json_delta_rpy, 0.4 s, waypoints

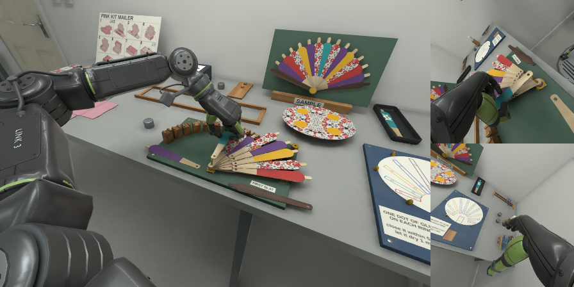R 440 -385 1162, 0 0 -100, 100 0 0, 96, tips 15 -12 123, 21 106 124, 4 106 125, -13 107 122, -28 104 102. L 455 269 915, 14 -4 -99, -17 98 -6, 10, tips 18 -28 107, 18 -63 108, 6 -44 69, -10 -41 62, -21 -40 56. Base. Head 35 40. Camera 91 49 1252, 63 44 -64, 58 -82 0

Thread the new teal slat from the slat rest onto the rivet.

{"right": {"position": {"x": 0.0, "y": -0.2, "z": -0.1}, "rotation": {"roll": 0.0, "pitch": -0.1, "yaw": 0.0}}, "left": {"position": {"x": 0.0, "y": 0.2, "z": 14.7}, "grip": 0.09, "thumb": {"thumb_x": -0.4, "thumb_y": -0.9, "thumb_z": -0.7}, "index": {"index_x": -0.1, "index_y": 2.3, "index_z": -1.0}, "middle": {"middle_x": 0.0, "middle_y": 0.0, "middle_z": 0.4}, "ring": {"ring_x": -0.1, "ring_y": 0.8, "ring_z": 0.8}, "little": {"little_x": 0.3, "little_y": 0.0, "little_z": -0.1}}, "base": {"forward": 0.1, "left": 0.0, "turn_left": 0.0}}
